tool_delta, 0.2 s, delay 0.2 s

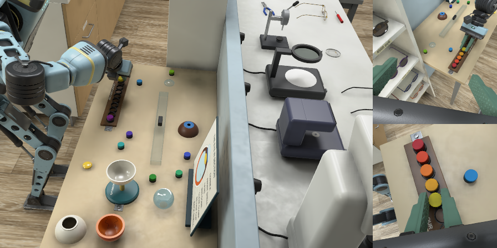R -182 877 1210, 10 82 56, 98 1 -18, 20. L -213 580 1514, 46 58 -67, -89 27 -37, 110. Base. Camera 1781, 5 67 74, 100 -7 0

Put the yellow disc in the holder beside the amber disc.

R493501509500500500516 L500500500
